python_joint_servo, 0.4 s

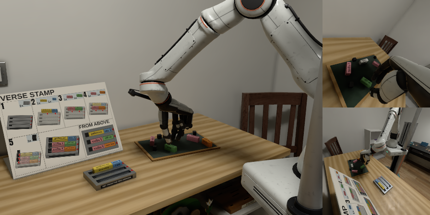R joints -46 34 101 -68 73 108, 548 286 79, 4 -6 -100, 61 -79 7, 23, tips 21 44 177, 33 88 178, 9 88 178, -14 57 93, -31 55 84. Torso joints 555. Camera -533 620 548, 92 -24 -29, -25 -97 2
arm.servo_j([-0.801, 0.597, 1.768, -1.178, 1.278, 1.877])
arm.gripper.move(0.023)
arm.move_thumb(0.021, 0.044, 0.177)
arm.move_index(0.033, 0.088, 0.178)
arm.move_middle(0.009, 0.088, 0.178)
arm.move_ring(-0.014, 0.057, 0.093)
arm.move_little(-0.031, 0.055, 0.084)
torso.move(0.555)

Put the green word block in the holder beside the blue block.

arm.servo_j([-0.761, 0.686, 1.698, -1.187, 1.232, 1.889])
arm.move_thumb(0.021, 0.045, 0.177)
arm.move_index(0.033, 0.089, 0.178)
arm.move_little(-0.030, 0.055, 0.084)
